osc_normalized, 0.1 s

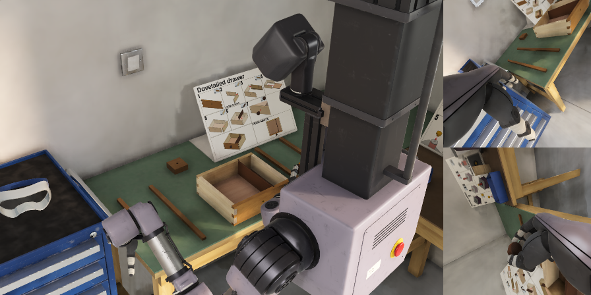R 474 -465 136, 52 -71 48, -21 -65 -73, 24, tips 15 26 124, 22 65 126, 5 65 125, -12 43 56, -28 40 51. L 531 206 159, 0 0 -100, -82 57 0, 96, tips 15 12 123, 26 -106 124, 5 -106 126, -16 -107 122, -39 -99 105. Base. Camera -457 848 1281, 59 -59 -55, -71 -71 1

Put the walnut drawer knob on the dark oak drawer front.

[0.000, 0.008, 0.001, -0.042, 0.042, 0.000, 0.80, 0.000, 0.000, 0.000, 0.000, 0.000, 0.000, 0.000, 0.000, 0.000, 0.000, 0.000, 0.000, 0.000, 0.000, 0.000, 0.000, 0.000, 0.000, 0.000, 0.000, 0.000, -1.00, 0.000, 0.000, 0.000, 0.000, 0.000, 0.000, 0.000, 0.000, 0.000, 0.000, 0.000, 0.000, 0.000, 0.000, 0.000, 0.000, 0.000, 0.000]
